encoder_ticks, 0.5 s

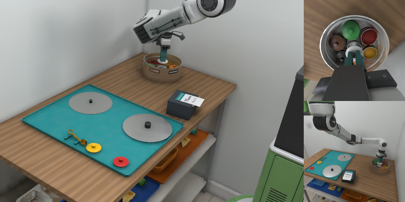R joints 0 54 78 71 -53 -88 -107, 726 -355 93, 0 0 -100, 63 -78 0, 12. Torso joints 563. Base. Camera -203 1237 893, 45 -74 -50, -82 -56 10
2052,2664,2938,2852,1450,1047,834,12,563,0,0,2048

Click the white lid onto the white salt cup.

2065,2633,2939,2799,1476,1093,860,7,563,0,0,2048
